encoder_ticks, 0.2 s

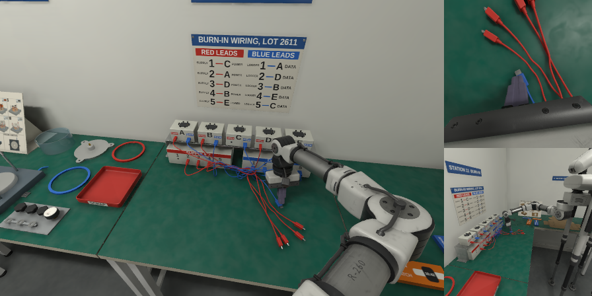R joints 53 90 -104 83 94 -93 -163, 745 -156 26, -27 -12 -96, -22 97 -6, 0. Torso joints 651. Base. Head 7 39. Camera 255 11 654, 77 10 -63, 13 -99 0
2656,3073,866,2989,3112,988,190,0,651,0,0,2048,2130,2488

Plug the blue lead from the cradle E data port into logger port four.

2652,3075,861,2995,3102,988,191,0,651,0,0,2048,2130,2488
